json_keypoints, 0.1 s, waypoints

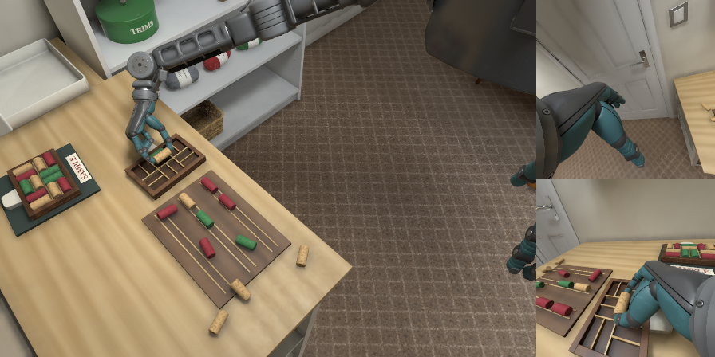R 423 -649 49, 13 65 -75, 98 -19 0, 27, tips 15 16 124, 15 73 125, 6 44 63, -10 42 56. L 493 54 454, 5 -11 -99, -98 -19 -3, 96, tips 15 12 123, 21 -106 124, 4 -106 125, -13 -107 122. Base. Camera 808 -76 817, -49 -30 -82, -52 85 -1
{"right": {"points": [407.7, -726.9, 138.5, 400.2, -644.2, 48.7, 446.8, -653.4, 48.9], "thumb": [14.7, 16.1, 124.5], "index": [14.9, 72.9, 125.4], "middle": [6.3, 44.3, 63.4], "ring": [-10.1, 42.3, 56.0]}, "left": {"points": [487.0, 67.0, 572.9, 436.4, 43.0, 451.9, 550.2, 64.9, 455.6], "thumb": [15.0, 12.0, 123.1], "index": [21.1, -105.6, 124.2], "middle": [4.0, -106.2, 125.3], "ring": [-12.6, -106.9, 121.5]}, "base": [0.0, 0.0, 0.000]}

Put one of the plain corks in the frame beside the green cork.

{"right": {"points": [407.5, -727.3, 138.5, 407.6, -646.1, 48.6, 438.9, -652.4, 48.6], "thumb": [15.0, 26.1, 123.3], "index": [15.9, 63.7, 123.9], "middle": [6.3, 44.3, 63.3], "ring": [-10.0, 41.9, 56.7]}, "left": {"points": [486.9, 66.9, 573.1, 436.2, 42.9, 452.1, 550.1, 64.7, 455.7]}, "base": [-0.1, -0.2, 0.000]}
